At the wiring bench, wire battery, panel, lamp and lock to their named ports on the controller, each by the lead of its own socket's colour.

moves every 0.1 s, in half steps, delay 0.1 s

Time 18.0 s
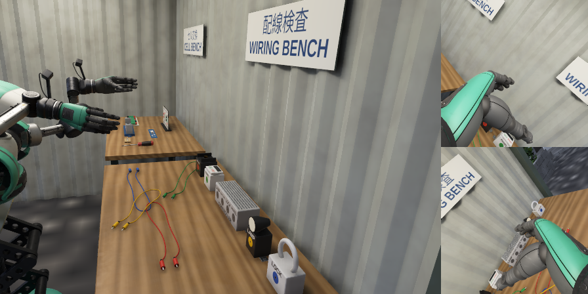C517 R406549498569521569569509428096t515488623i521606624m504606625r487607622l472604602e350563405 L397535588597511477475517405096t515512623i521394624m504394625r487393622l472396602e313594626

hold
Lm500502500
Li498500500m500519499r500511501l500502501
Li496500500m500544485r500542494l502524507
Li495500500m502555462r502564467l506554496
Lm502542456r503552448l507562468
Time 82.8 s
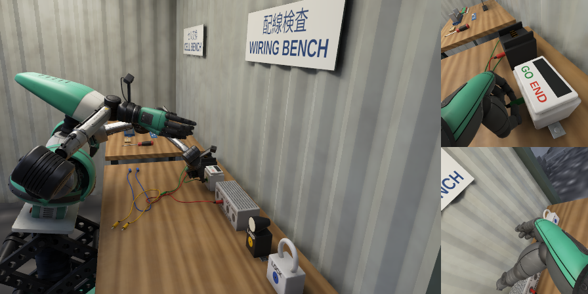C517 R469549494576521561561509421093t515488623i519606624m504587624r487594623l472600605e403563406 L483644584534593512532500405001t516465606i519445609m507454562r490456555l478458550e409577602

Ri498500500m502482464r502473451l505458452
Rr501495472
Rm501499494l500500482
hold
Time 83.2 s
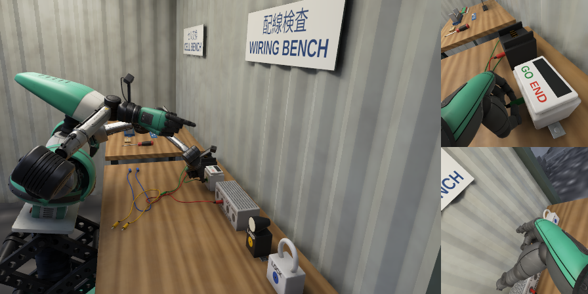C517 R469549494576521561561509421072t515488623i516605624m506544576r490540569l478538565e403563406 L483644584534593511532500405001t516465606i519445609m507454562r490457556l478458551e409577602

R496500506t500505501i500495501r500500499l501500498 Lt500493497i501507497
R494500516t500511501i500489501 L500500500t501500500i500501500
R491500519t500512501i500489501 L501500502t500501500i500499500
R495500513t500511499i499488496 Lt500502500i500498500
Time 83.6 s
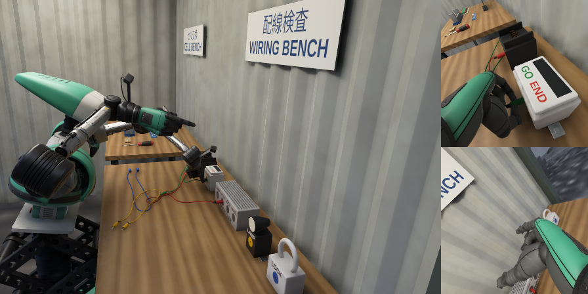C517 R468549495576521561561509421064t515493624i516600625m507544574r490540567l479539560e403561407 L483644584534593512532500405001t516466607i518445609m507454562r490457556l478458551e409577602

Rt500511494i500487488 L500496500t500502500i500498499
Rt500512486i501486483 L497486499t500503500i499497499
Rt500511484i501489487 L486476498500502500500t500508500i499490499m500501505r500501502l500501501
Rt501509488i501490494 L471472500500504500500i499490499r500502506l501502505
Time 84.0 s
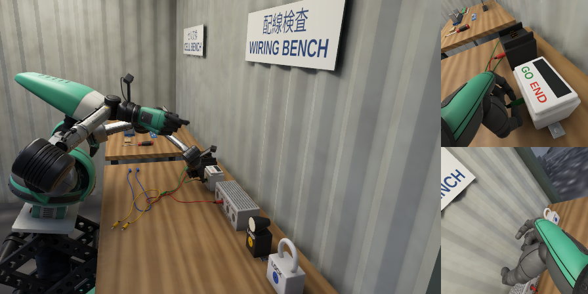C517 R468549497576521561561509421038t515509619i516581614m507544574r490540567l479539560e403559408 L483643584534593512532500405005t516468607i518442609m507454562r490457556l478458551e408577602

Rt501511494i501490498 L455470508501506497500t501504500m500502508r500501504l500502504
Rt501510498i501494500 L441464525501508497500t501500500m499501507r500501503l501502506
Rt500505499i500496500 L431458546500510500500r500502504l500501504
L428454562500510500500m500500504l500501504
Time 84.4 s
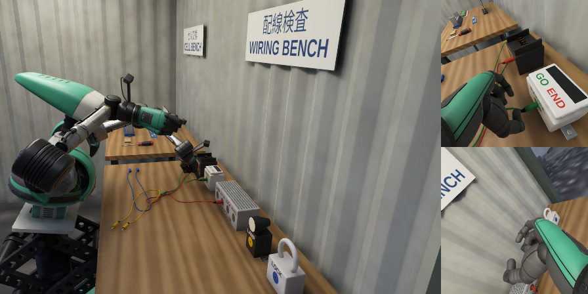C517 R468549497576521561561509421018t517523607i517569608m507544574r490540567l479539560e403559408 L473636587536593510527500404015t517474607i517432608m506456571r490459561l479461556e400570613

Ri500499500 L431456574502510499500m500500502l500500502
L435458583501512497500r500500502e407476574
Rt501503500 L439460586500512500500
Rt500501500i500497499r500500499l500500499 L442460589500512500500r500499501
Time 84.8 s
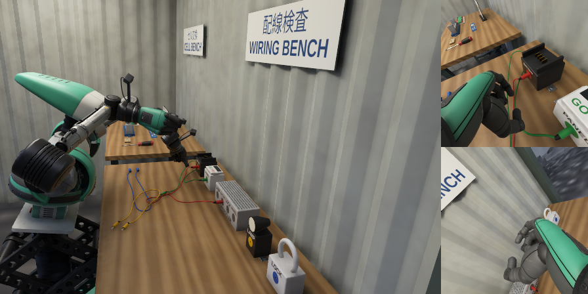C517 R468549497576521561561509421017t516523606i517568608m507544574r490540567l479539560e403560408 L461628600538592508521500402015t517474607i517432608m506456574r490461565l478461559e387566625

Rt501505498i501493497m500500497r500500497l500500498 L445462590502510499500r500499501
Rt500501500i500499500m499500500r500500499l500501500 L446464592501510497500
Ri499502501m500500501r500500501 L448464593501510497500
Ri499504501l500500501 L449464594501512497500
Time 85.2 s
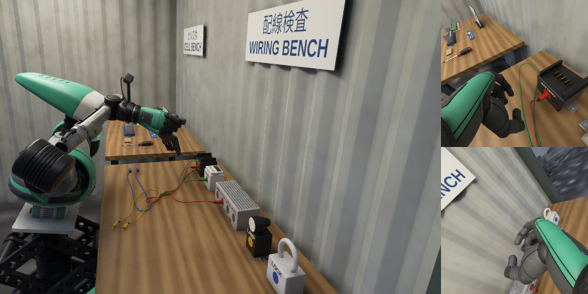C517 R468549497576521561561509421012t517527605i518563606m506544573r490540565l479539559e403560408 L450621617540592505513500401015t517474607i517432608m506456574r490460566l479461559e365567638

L450466596502512499500
Ri500501500 L452468595502512499500
L456468589501510497500
L461472582501508497500
